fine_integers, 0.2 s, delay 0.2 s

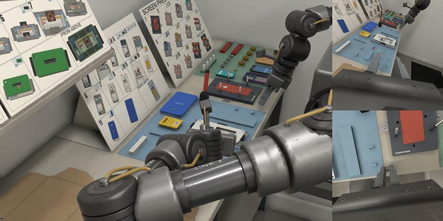R 360 -460 35, 35 4 -94, 10 -99 0, 12. L 359 9 144, 20 -88 -44, -98 -22 0, 40. Base. Camera 18 1048 823, 36 -79 -49, -90 -43 4
35964,-45983,3531,-30664,-1520,-5505,1158,35905,889,14426,17295,-13900,10849,3977,0,0,0

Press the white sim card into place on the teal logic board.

38557,-39320,4010,-29106,-7532,-5170,999,35912,907,14418,17289,-13897,10847,3977,1,0,-2
